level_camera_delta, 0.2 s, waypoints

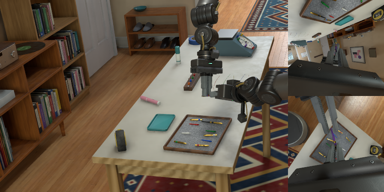R 142 709 1607, -12 89 -45, -86 -32 -40, 6. L 170 697 1557, -50 34 80, -84 -40 -37, 14. Camera 878, -5 40 92, 99 12 0

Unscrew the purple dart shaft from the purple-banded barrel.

R500500500500500500495 L500500499472519545500
